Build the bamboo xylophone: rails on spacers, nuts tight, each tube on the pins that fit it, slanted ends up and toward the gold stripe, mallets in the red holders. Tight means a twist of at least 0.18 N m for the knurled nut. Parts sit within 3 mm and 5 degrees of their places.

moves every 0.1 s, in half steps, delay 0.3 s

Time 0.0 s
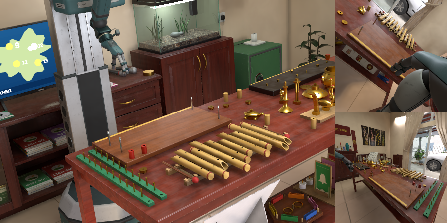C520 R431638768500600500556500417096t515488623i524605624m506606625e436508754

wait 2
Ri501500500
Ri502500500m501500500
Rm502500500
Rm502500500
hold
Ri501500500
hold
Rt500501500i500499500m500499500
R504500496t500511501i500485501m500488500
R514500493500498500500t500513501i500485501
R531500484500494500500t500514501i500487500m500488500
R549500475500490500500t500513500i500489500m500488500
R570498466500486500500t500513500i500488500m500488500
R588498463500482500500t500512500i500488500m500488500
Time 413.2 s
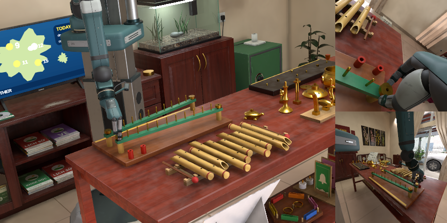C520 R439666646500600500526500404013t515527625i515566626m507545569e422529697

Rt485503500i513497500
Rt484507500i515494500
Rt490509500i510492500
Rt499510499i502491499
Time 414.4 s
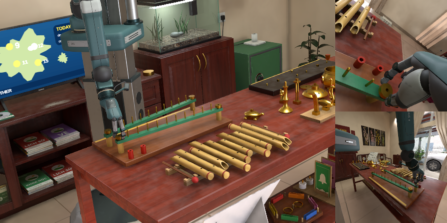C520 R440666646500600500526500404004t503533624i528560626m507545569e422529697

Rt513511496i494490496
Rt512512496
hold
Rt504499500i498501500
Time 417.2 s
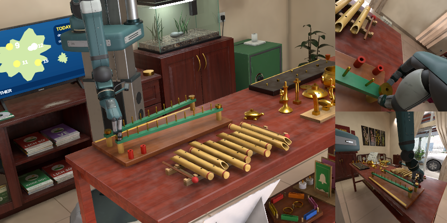C520 R440666646500600500526500404014t516527624i515567625m507545569e422529697

Rt485507500i515493500
Rt491508500i508492500
Rt500510499i500490498
Rt507512499i494488497
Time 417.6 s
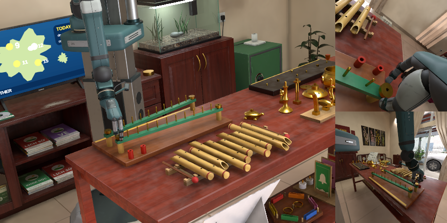C520 R440666646500600500526500404014t505526624i526567626m507545569e422529697

Rt509512499i493489497
Rt509507500i494492498
Rt510506499
Rt511506498i495492496
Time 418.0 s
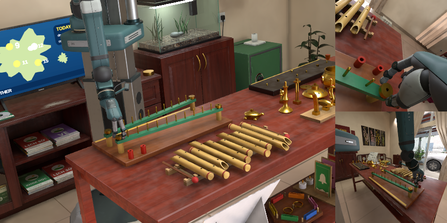C520 R440666646500600500526500404002t501535624i530559625m507545569e422529697

Rt511507497i494492496
Rt512508497i493492496
Rt512509497i493491496
Rt512510497i494490497
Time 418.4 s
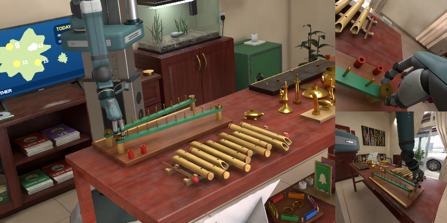C520 R440666646500600500526500404005t504533624i526561625m507545569e422529697

Ri496489497
Rt508513497
Rt504499500i498502500
Rt503496500i499505500
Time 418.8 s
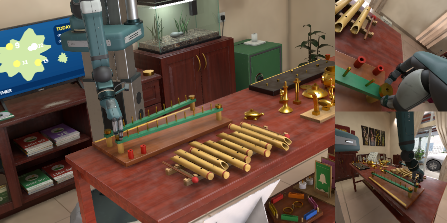C520 R440666646500600500526500404011t512529624i518564625m507545569e422529697

Rt501496499
Rt493498499i505502499
Rt486502500i512498500
Rt483506500i515494500
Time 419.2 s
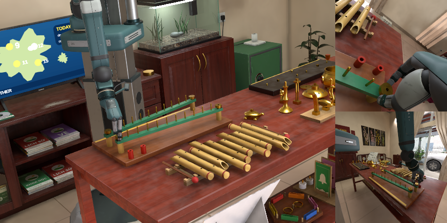C520 R440666646500600500526500404015t517526624i515568626m507545569e422529697

Rt488508500i511492500
Rt497509500i504491499
Rt505511499i496489498
Rt509512499i493488497
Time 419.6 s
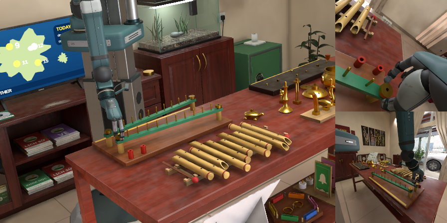C520 R440666646500600500526500404014t504527624i526567626m507545569e422529697

Rt510507499i494491497
Rt510507499i495492497
Rt511507499i495492497
Rt511507498i494492496
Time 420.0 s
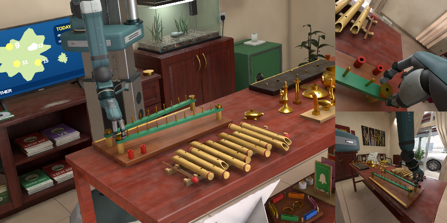C520 R440666646500600500526500404002t501535624i529559626m507545569e422529697

Rt512508497i493492496
Rt513509497i493491496
Rt513510497i494490497
Rt512511497i495489497
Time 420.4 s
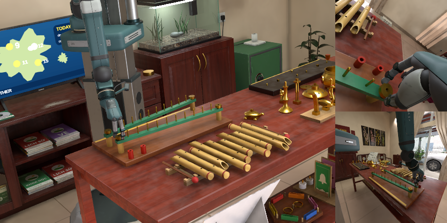C520 R440666646500600500526500404006t504532624i525562625m507545569e422529697

Rt510513496
Rt505500499i497500499
Rt504497500i499503500
Rt502496500i499504500
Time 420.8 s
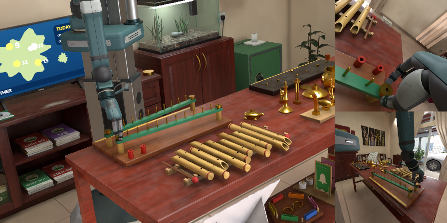C520 R439666646500600500526500404011t513528624i517565626m507545569e422529697

Rt497497500i503503500
Rt490500500i510500500
Rt485505500i515495500
Rt485508500i514493500
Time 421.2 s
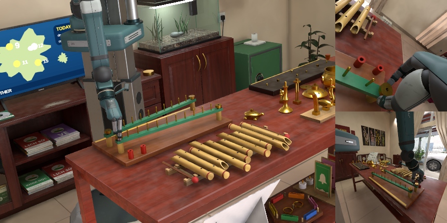C520 R440666646500600500526500404017t517525624i515568626m507545569e422529697

Rt492509499i506492499
Rt502511499i499490498
Rt509512499i494488497
Rt511508500i494490498
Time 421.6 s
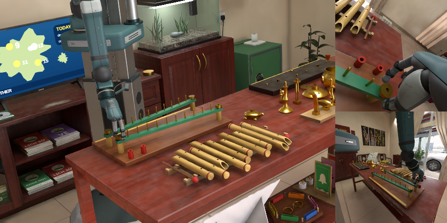C520 R440666646500600500526500404010t500529625i531564626m507545569e422529697

Ri494492497
Rt510507499i494492497
Rt511507498i494492496
Rt511508497i493491496
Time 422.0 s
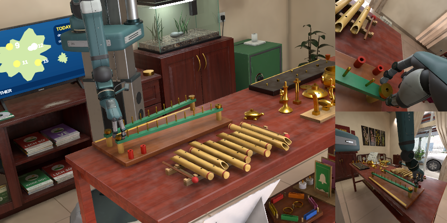C520 R440666646500600500526500404002t502535624i530559625m507545569e422529697

Rt512508497i493491496
Rt511510496i493490496
Rt511511496i495489496
Ri496489497
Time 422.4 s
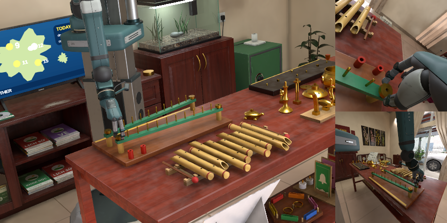C520 R440666646500600500526500404008t507531624i524563626m507545569e422529697

Rt504500500i497500500
Rt503498500i499503500
Rt502495500i500504500
Rt499496500i501503500
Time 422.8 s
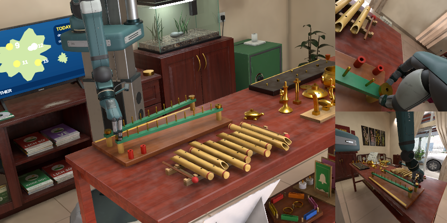C520 R439667646500600500526500404011t515529624i515565625m507545569e422529697

Rt492499500i507501500
Rt486503500i513497500
Rt484507500i515493500
Rt489508499i509492499
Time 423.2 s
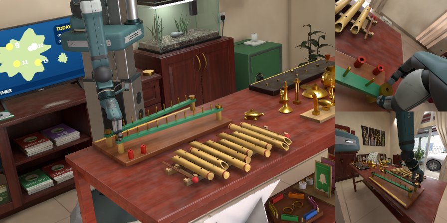C520 R440666646500600500526500404017t516524624i516569626m507545569e422529697

Rt498510499i501491498
Rt506512499i495489497
Rt510512499i494489497
Rt510506500i495492498
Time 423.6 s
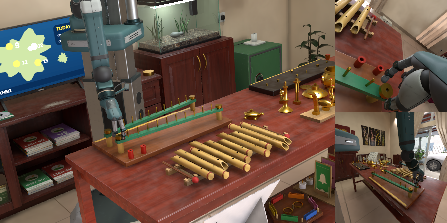C520 R440666646500600500526500404007t499531624i531562625m507545569e422529697

Ri495493498
Rt510506499i494493497
Rt511506498i493492497
Rt512507497i493492496
